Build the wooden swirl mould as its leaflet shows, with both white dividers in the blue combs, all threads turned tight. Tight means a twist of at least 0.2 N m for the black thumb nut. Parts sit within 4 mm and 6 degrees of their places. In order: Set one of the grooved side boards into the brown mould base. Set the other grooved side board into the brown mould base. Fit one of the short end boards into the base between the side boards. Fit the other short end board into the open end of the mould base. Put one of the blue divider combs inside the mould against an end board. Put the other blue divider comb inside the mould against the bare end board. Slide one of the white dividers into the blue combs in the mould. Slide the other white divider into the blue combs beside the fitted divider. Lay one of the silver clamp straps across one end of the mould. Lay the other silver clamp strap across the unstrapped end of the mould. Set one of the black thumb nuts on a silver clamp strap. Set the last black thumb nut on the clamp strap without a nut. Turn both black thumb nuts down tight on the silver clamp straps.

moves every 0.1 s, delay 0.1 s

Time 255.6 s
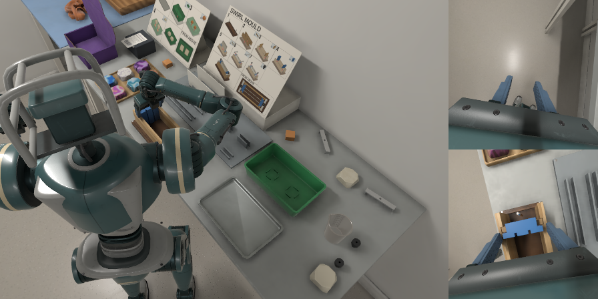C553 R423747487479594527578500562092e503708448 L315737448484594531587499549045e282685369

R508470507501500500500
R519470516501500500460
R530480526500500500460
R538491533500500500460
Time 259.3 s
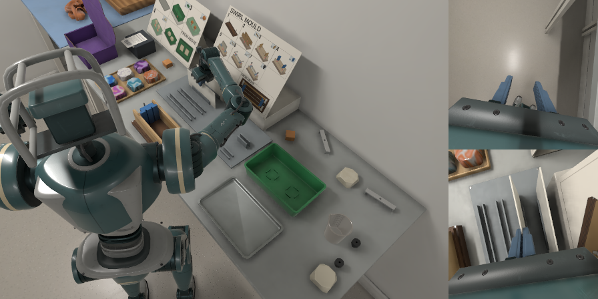C553 R474750532477593530578499562002e511705445 L315737448484594531587499549045e282685369

R499478498
R497465495
R491460486
R485465473499500500500
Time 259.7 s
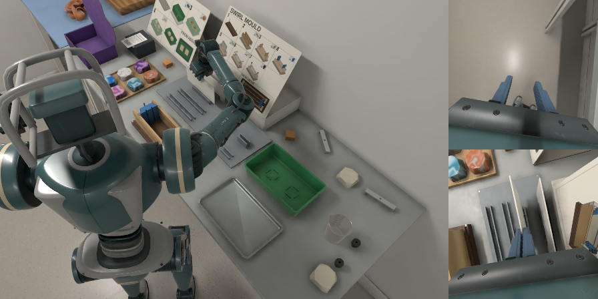C553 R472737529477592530578499562002e514700445 L315737448484594531587499549045e282685369

R478474462
R475480457499500500500
R474484455499500499500
R474484455
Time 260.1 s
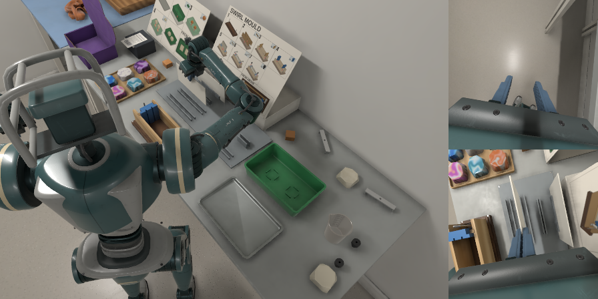C553 R462728511478593529578499562002e520698440 L315737448484594531587499549045e282685369

R473484454498500500500
R473484454498500500500
R473485454
R473485454498500499500
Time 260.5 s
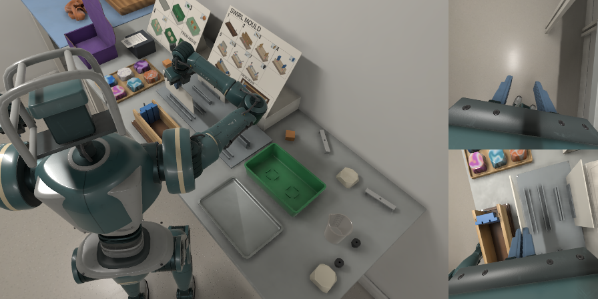C553 R451722491479594528578499562002e522697439 L315737448484594531587499549045e282685369

R473485454
R473484455
R474491457499500500500
R477502462498500500500e487496509
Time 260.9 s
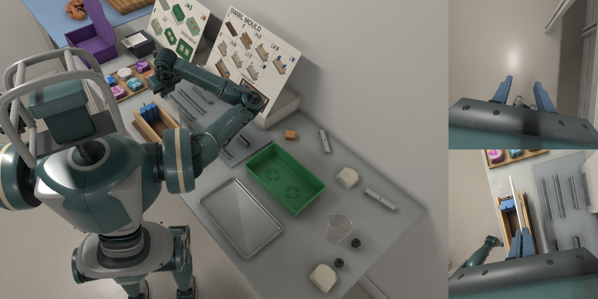C553 R440716472481594527579498562002e518694443 L315737448484594531587499549045e282685369

R483512473
R492515487
R498512496
R500506500
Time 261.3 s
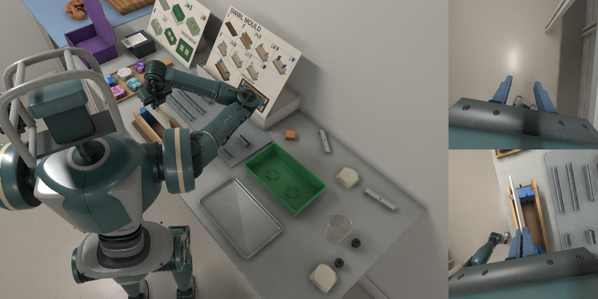C553 R436722465480595526578499562002e516696444 L315737448484594531587499549045e282685369

hold
hold
hold
R501502500
R501505499500499499500
